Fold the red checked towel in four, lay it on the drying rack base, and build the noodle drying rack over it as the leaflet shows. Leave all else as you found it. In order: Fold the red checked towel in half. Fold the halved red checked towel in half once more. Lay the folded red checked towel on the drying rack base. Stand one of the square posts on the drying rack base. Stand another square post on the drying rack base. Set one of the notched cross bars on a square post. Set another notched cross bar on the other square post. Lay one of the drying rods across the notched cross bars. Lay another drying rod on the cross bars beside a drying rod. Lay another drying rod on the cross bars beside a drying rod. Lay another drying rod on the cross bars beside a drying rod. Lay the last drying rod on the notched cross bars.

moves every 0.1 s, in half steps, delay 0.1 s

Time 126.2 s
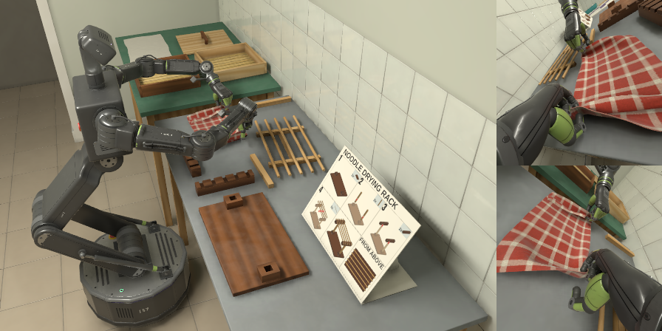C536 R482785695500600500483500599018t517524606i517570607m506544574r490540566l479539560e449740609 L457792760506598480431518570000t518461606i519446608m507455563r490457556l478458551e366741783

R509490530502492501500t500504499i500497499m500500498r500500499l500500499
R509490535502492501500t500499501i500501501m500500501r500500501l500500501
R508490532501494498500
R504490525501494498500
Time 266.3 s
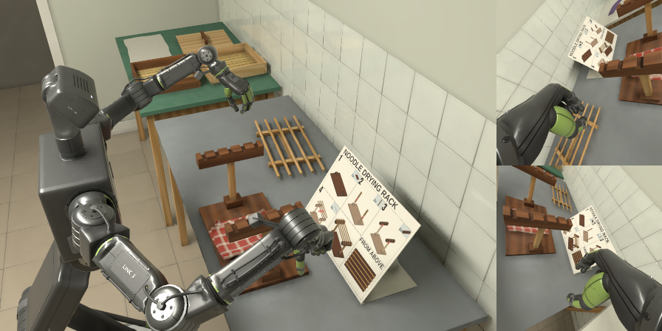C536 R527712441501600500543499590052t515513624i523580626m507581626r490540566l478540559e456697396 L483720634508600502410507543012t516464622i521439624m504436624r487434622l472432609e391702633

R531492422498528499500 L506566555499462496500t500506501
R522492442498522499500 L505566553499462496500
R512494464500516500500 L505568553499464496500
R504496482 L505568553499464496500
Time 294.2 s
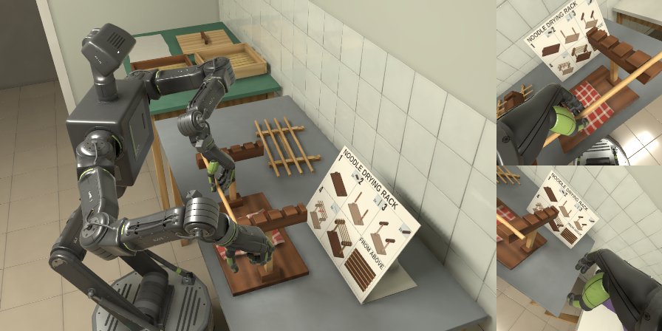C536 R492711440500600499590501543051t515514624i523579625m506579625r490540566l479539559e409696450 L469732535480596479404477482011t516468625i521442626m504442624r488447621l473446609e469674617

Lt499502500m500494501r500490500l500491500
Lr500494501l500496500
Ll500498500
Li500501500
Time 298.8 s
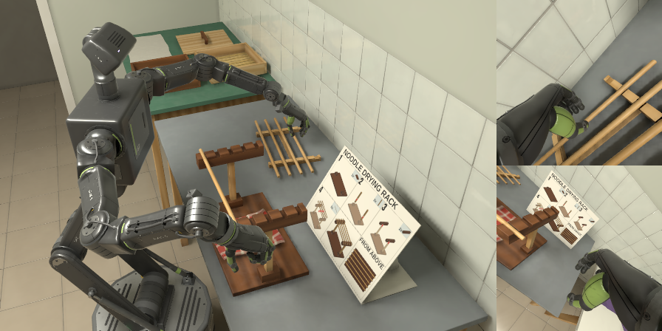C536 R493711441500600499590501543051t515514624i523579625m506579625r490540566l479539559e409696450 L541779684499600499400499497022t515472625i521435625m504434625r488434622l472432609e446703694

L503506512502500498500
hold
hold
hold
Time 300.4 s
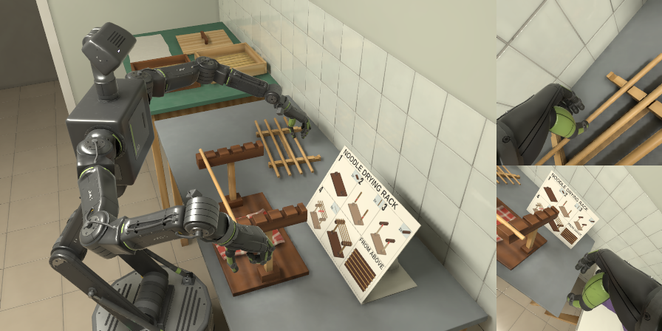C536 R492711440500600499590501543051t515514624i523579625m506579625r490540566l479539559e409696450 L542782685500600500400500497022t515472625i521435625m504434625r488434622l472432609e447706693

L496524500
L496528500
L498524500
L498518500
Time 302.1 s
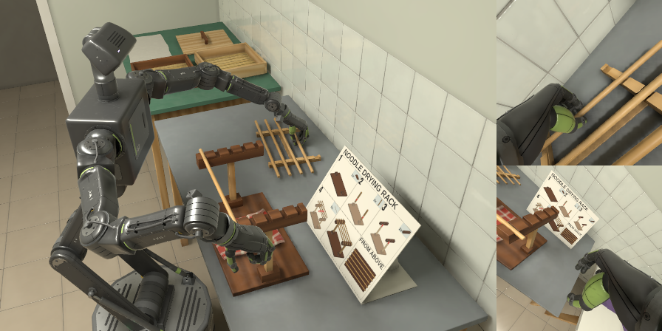C536 R492711440500600499590501543051t515514624i523579625m506579625r490540566l479539559e409696450 L542791685500600499400500498004t515462625i522442626m504444626r488444622l472442609e449711690

Lt500498499i499503499m500501499r500505500l500505500
Lt501491498i499503499m500500499
Lt501488497i499505498m500500499
L498496500i500505498r500502499
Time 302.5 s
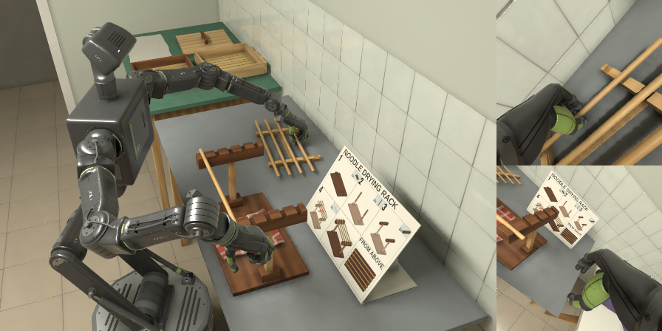C536 R492711440500600499590501543051t515514624i523579625m506579625r490540566l479539559e409696450 L542791685500600499400500498003t515463624i521444626m504446625r488449622l472448609e449711690

L498492500t500493498i500505498l501501499
L498484500t500496499l501501500
L498478500t499496499
L498474500
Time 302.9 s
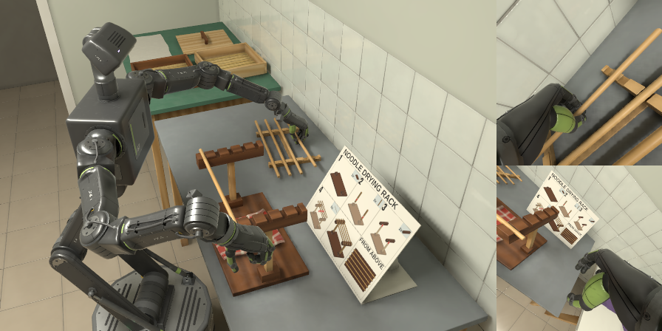C536 R493711440500600499590501543051t515514624i523579625m506579625r490540566l479539559e409696450 L542789685500600499400500498000t516458623i521446625m504447625r488450621l472448609e448710690

L498472502t499495498l500501500
L498476500
L498482498
L498488500
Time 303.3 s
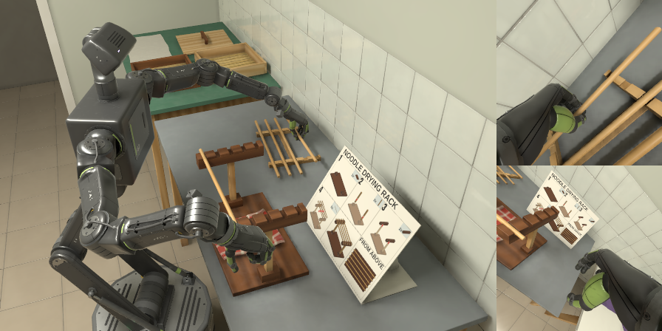C536 R492711440500600499590501543051t515514624i523579625m506579625r490540566l479539559e409696450 L542784685500600499400500498000t515458623i521446625m504447625r488450621l472449610e448708692

hold
hold
hold
L493490493
L488478483
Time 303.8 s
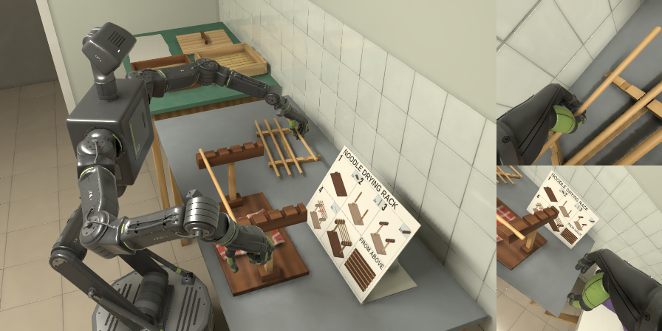C536 R492711440500600499590501543051t515514624i523579625m506579625r490540566l479539559e409696450 L542783685500600499400500498000t515458623i521446625m504447625r488450621l472449610e447707692

L483462469500500502500
L478448454500498504500e491468513
Re500496500 L473434440500498504500e491462513
L468428433498498504500e491464511
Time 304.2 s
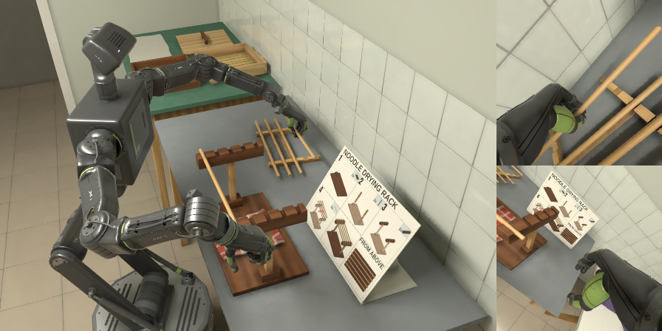C536 R492711441500600499590501543051t515514624i523579625m506579625r490540566l479539559e409696450 L539776678499600499400499497000t515458623i521446625m504447625r488450621l472449610e445702695

L466422431498498504500
L466424431498500504500t499496499r500501499l500501499
L468424431499500506500
L468422429
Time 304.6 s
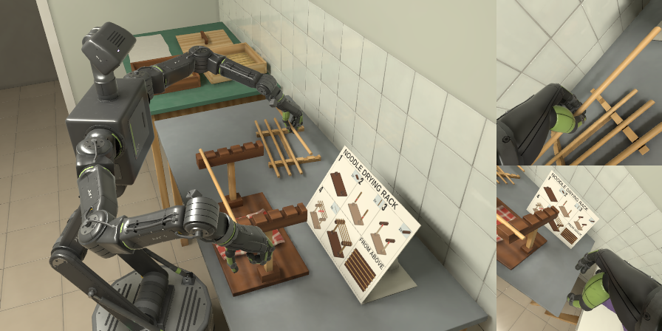C536 R492711440500600499590501543051t515514624i523579625m506579625r490540566l479539559e409695450 L532760663496600499400496496000t515458623i521446625m504447625r488450621l472449609e443695698

L466424429498498504500
L466424429499498506500i500503499
L468424429499500506500t498496498e520464480
L468422429498500504500
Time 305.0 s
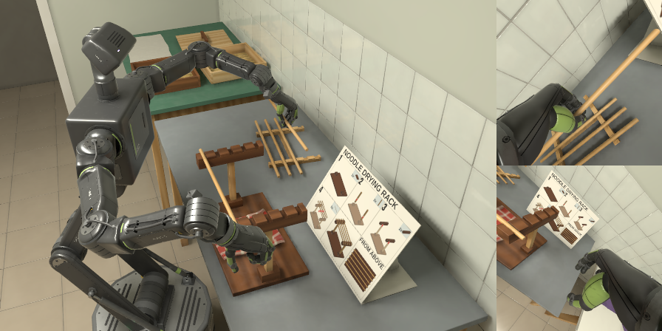C536 R492711440500600499590501543051t515514624i523579625m506579625r490540566l479539559e409695450 L526746650493600498400493494000t515458624i521446625m504447625r488450621l472449609e445690696

L466422431498498504500
L466424431499498506500t499496499
L466426429499500506500
L465432427498500504500
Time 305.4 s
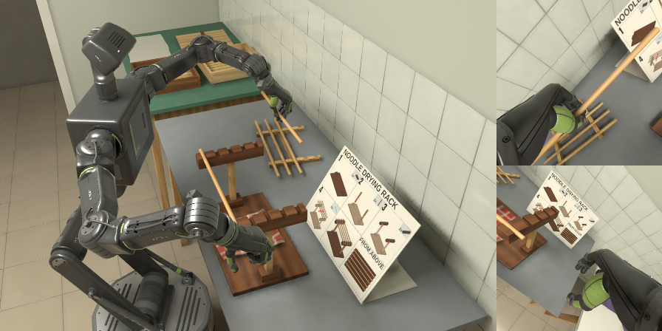C536 R492711440500600499590501543051t515514624i523579625m506579625r490540566l479539559e409695450 L519728632490599497401489493000t514458623i521446625m504447625r488451621l472449609e449682691

L463444423498498504500e528460455
L461458419498498504500e530462449
L458478413499500506500e531472445
L458494407498500504500e535480439
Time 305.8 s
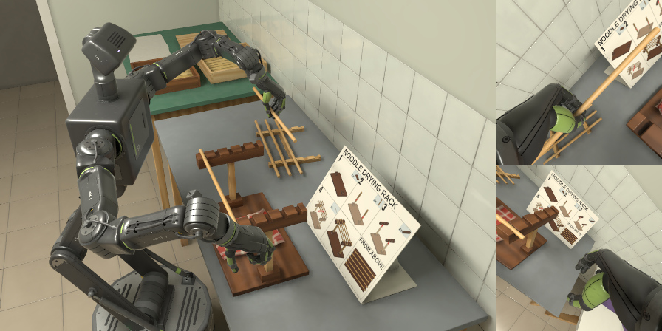C536 R492711440500600499590501543051t515514624i523579625m506579625r490540566l479539559e409695450 L511716615487599496401486492000t514458623i521446625m504447625r488450621l472449609e455674682

L458506405498498504500e534482435
L456510406498498504500e536488427
L454514406498498504500e534494425
L454516406498500504500e531496419
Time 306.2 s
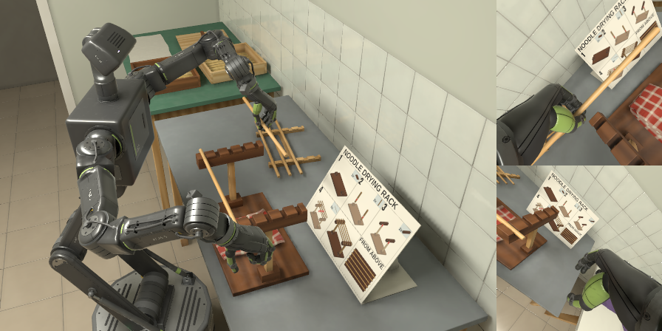C536 R493711440500600499590501543051t515514624i523579625m506579625r490540566l479539559e409695450 L502716594483598495402483492000t514458623i521446625m504447625r488450621l472449609e462670668

L456516406498500504500e527496415
L456514406496498504500e522498412
L456514406496498504500e516496408
L456514406498498504500
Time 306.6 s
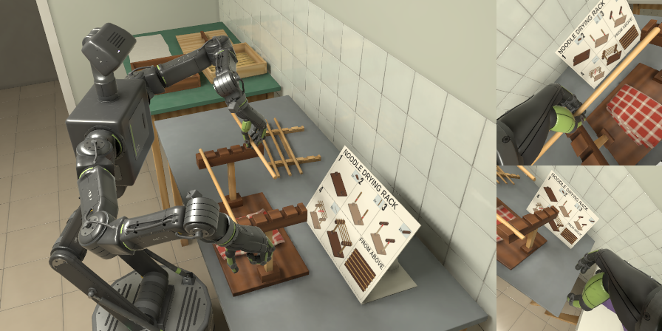C536 R492711440500600499590501543051t515514624i523579625m506579625r490540566l479539559e409695450 L493720573480598494403480491000t514458623i521446625m504447625r488450621l472449609e468669650

L456516406498498504500t500496499
L456516408498500504500
L461512417498500504500
L466510431
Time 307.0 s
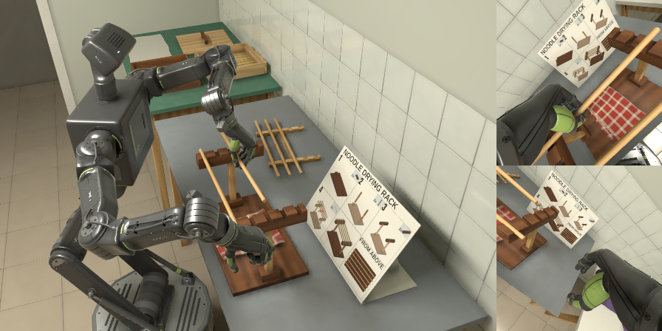C536 R492711440500600499590501543051t515514624i523579625m506579625r490540566l479539559e409695450 L483724551477597493403476490000t515458624i521446625m504447625r488450621l472449609e470670629

L476506452498498502500m500501500
L483504471
L491500491
hold
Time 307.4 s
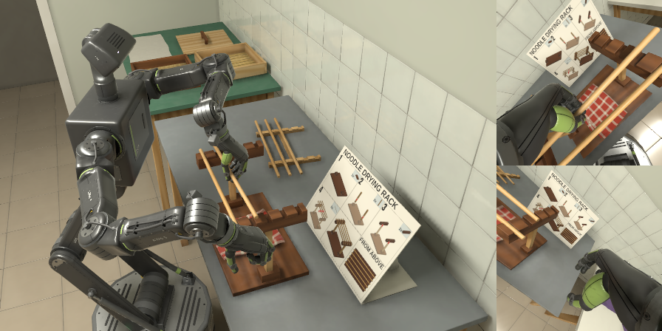C536 R492711440500600499590501543051t515514624i523579625m506579625r490540566l479539559e409695450 L478725539475597493404475489000t515458624i521446625m504448625r488450621l472449609e468671618

L498498504
L498498502
hold
hold
L498498504
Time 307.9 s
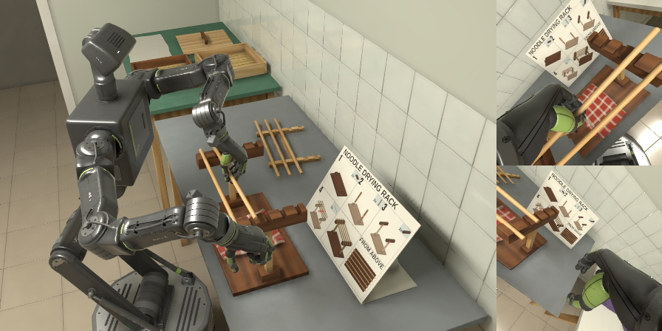C536 R492711440500600499590501543051t515514624i523579625m506579625r490540566l479539559e409695450 L478726539475597493404475489000t515458624i521446625m504448625r488450621l472449609e468671617

hold
hold
hold
L498504502502500500500e497496492
L498510502504502502500
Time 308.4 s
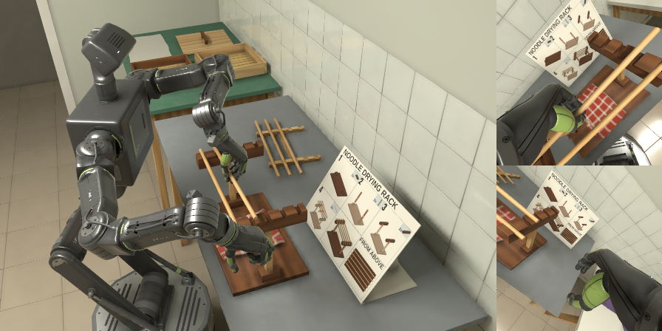C536 R492711440500600499590501543051t515514624i523579625m506579625r490540566l479539559e409695450 L478726539475597493404475489000t515458624i521446625m504448625r488450621l472449609e468671617

L498514500504502502500
L498514500504502502500
L500514502
L500514502502500500500
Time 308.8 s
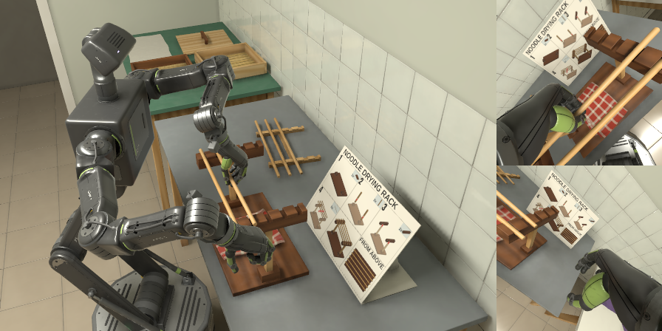C536 R492711440500600499590501543051t515514624i523579625m506579625r490540566l479539559e409695450 L478729539474596496404474490000t515458624i521446625m504448625r488450621l472449609e468672616

L500512504
L500510504
L500506504
hold
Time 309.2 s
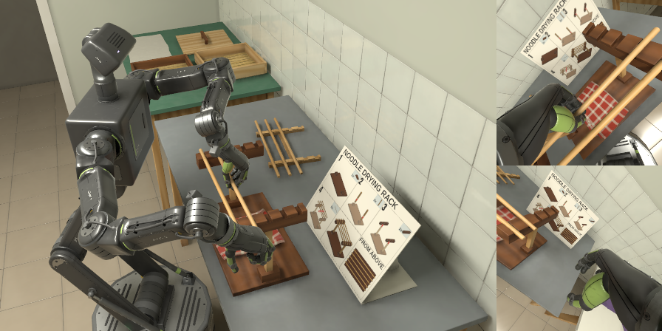C536 R492711440500600499590501543051t515514624i523579625m506579625r490540566l479539559e409695450 L478732539474597497404474489000t515458624i521446625m504448625r488450621l472449609e469674615

L498498502
Lr500499500
Lt499497499
Lt500499500i500501500r500501500
Lt500501500i500499500m500499500r500499500l500499500
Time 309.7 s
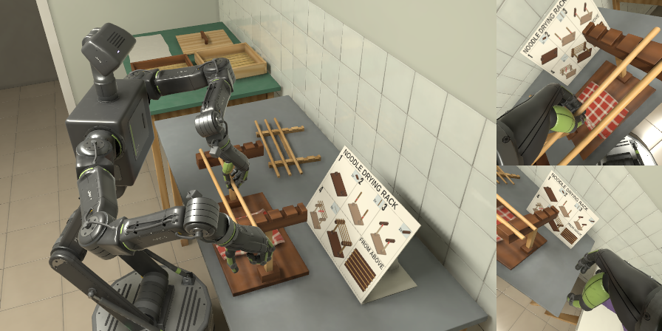C536 R492711440500600499590501543051t515514624i523579625m506579625r490540566l479539559e409695450 L479733539474597497404474489000t515458624i521446625m504448625r488450621l472449609e469674615

Lt500503500i500497500m500496500r500497500l499498500
Lt500505500i500495500m500494500r500495500l499495500
Lt500511500i500489500m500489500r500487500l500485500
Lr500488501l501489500
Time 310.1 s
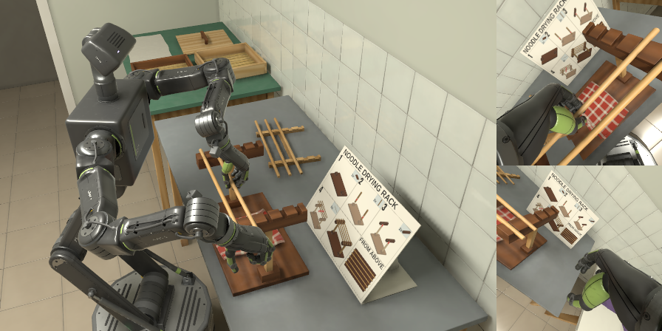C536 R492711440500600499590501543051t515514624i523579625m506579625r490540566l479539559e409695450 L479733539474597497404474489006t515463624i521442625m504443624r487445621l471445609e469674615

Lt500507500i500495500m500494501l501492500
Ll501495500
Lr500499500
Lr500499500
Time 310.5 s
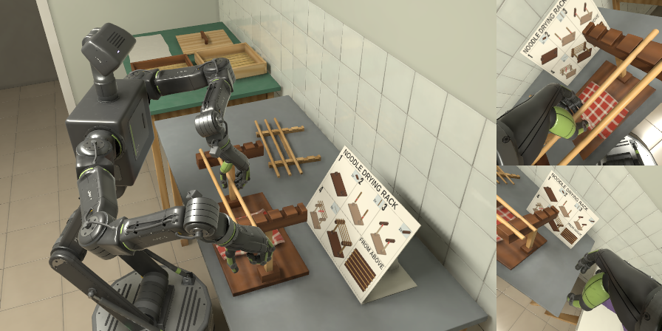C536 R492711440500600499590501543051t515514624i523579625m506579625r490540566l479539559e409695450 L479732539474597497404474489021t515471624i521435625m504435625r487435622l472433609e469674615

L498500502
hold
L498494502
L500486504
L505474506
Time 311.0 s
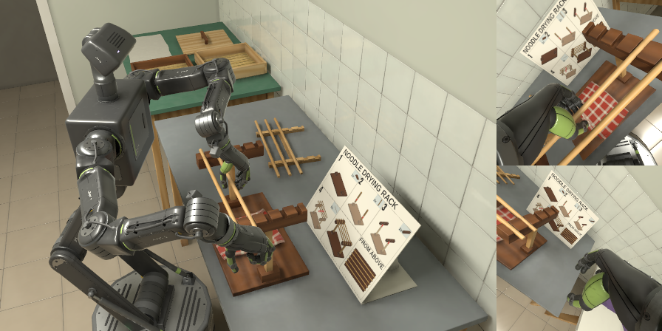C536 R492711440500600499590501543051t515514624i523579625m506579625r490540566l479539559e409695450 L479733539474597497404474489022t515472624i521435625m504435625r487434622l472432609e469674615

L509462509
L514456521
L519456538500500498500
L526466562e503480554
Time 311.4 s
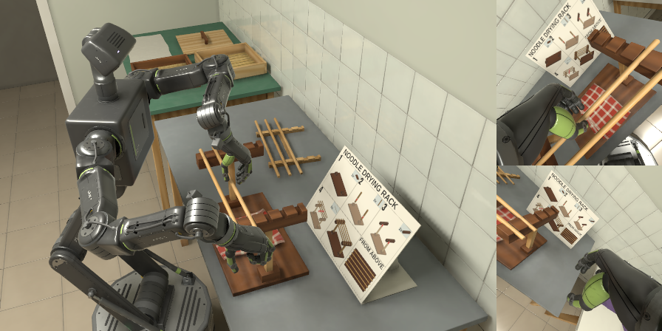C536 R492711440500600499590501543051t515514624i523579625m506579625r490540566l479539559e409695450 L481726541474597497404474489022t515472624i521435625m504435625r487434622l472432609e468671617

L529476582500502496500
L531484596500502496500
L531488602500502496500
L533490601502502496500
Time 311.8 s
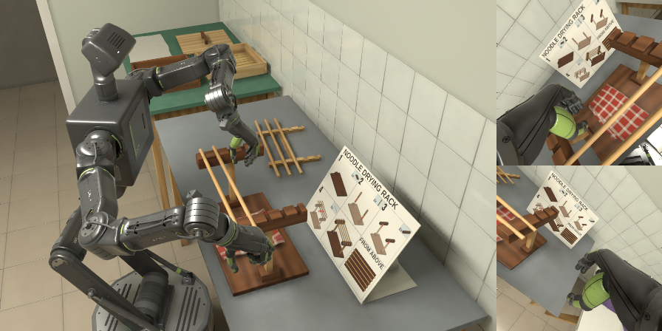C536 R492711440500600499590501543051t515514624i523579625m506579625r490540566l479539559e409695450 L487720557477597497403476490022t515472624i521435625m504435625r487434622l472432609e469668634

L533490601501502494500e488500589
L531490602e482500590
L531488602500500496500
L533490603502500496500
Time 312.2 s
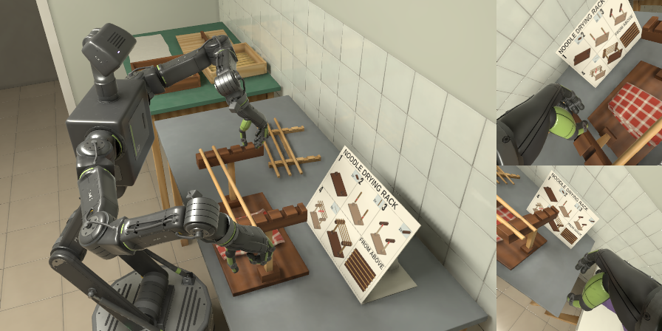C536 R492711440500600499590501543051t515514624i523579625m506579625r490540566l479539559e409695450 L495719579480598497402480492022t515472624i521435625m504435625r487434622l472432609e467669654

L533492603502502496500
L531492604501502494500
L531494602e462514574
L531504598500502496500e462516566
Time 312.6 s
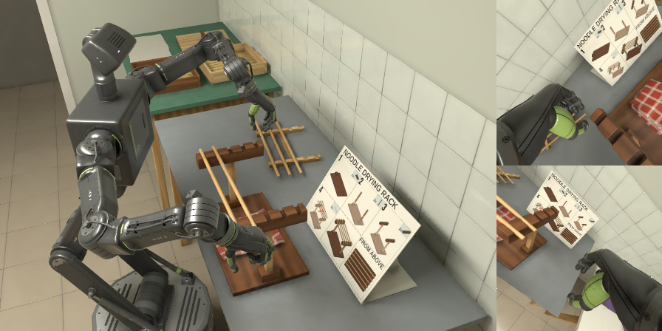C536 R492711440500600499590501543051t515514624i523579625m506579625r490540566l479539559e409695450 L502717601483599498402483492022t515472624i521435625m504435625r487434622l472432609e460672673

L531518596499502494500e463524559
L528536590501500494500
L525548584501500494500
L525562578502502496500
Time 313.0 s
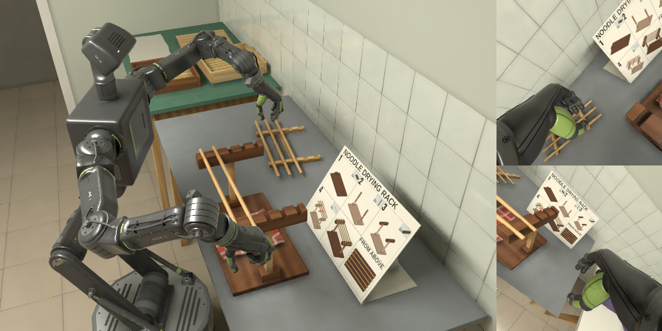C536 R492711440500600499590500543051t515514624i523579625m506579625r490540566l479539559e409695450 L509721621487599498401487493022t515472624i521435625m504435625r487434622l472432609e452677687

L525568576500502496500
L525572576499502494500
L523572576
L523572574501500494500e472526525
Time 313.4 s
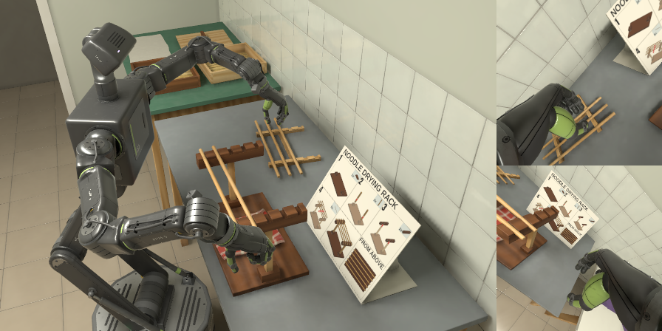C536 R492711440500600499590501543051t515514624i523579625m506579625r490540566l479539559e409695450 L515736638490599499401490495022t515472624i521435625m504435625r487434622l472432609e445686695

L523570574501500494500e477522518
L523572574499502494500e479522516
L523572574499502494500e483526514
L525570574
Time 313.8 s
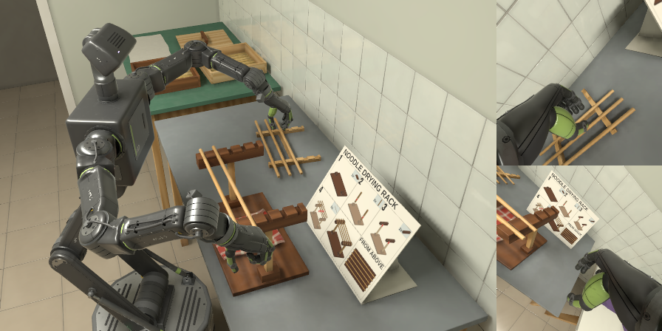C536 R492711440500600499590501543051t515514624i523579625m506579625r490540566l479539559e409695450 L520752654493600499400493496022t515472624i521435625m504435625r487434622l472432609e439692700

L525572574500500496500
L523572574499500494500
L520570572501502494500
L520562565501502494500
